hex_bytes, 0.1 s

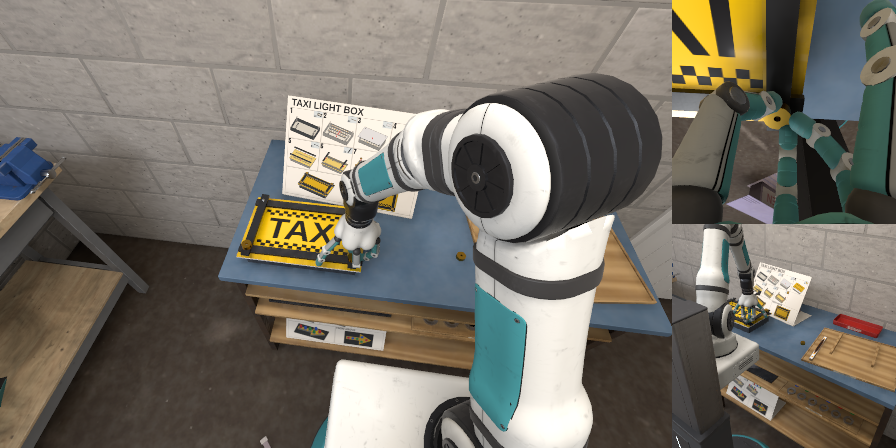R 50 708 435, 0 100 1, 53 0 -85, 16, tips 0 -17 146, 89 -29 145, 7 11 144, -7 17 146, -89 -29 145. Base. Head 8 53. Camera 796, 0 80 60, 100 0 0

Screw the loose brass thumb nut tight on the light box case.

7F57FC7FF800800800E527FA7D381380080080081380E80880683D813800800800800800800800800
